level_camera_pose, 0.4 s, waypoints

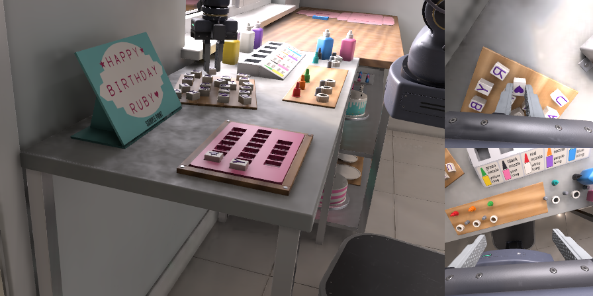R 327 52 1337, 0 100 0, 48 0 88, 110. L -9 281 1210, 0 100 0, 95 0 32, 19. Camera 322, 2 39 92, 100 -6 0
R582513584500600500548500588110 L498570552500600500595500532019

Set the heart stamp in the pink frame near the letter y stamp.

L499565546500600500587500550013
